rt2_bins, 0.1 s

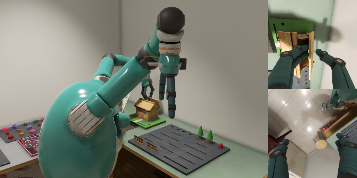R 307 -437 525, 0 0 -100, 0 100 0, 126, tips 0 -75 146, 12 74 147, -12 74 147. L 328 737 164, 14 10 -98, 77 61 17, 17, tips 0 17 146, 12 -16 146, -12 -16 147. Base. Camera 200 -1184 789, 1 96 -28, 100 -1 0

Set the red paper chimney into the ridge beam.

0 128 128 128 128 128 128 0 128 128 128 128 128 128 128 128 128 128 128 128 127 129 128 221 128 128 128 128 128 128 128 128 128 128 128 128
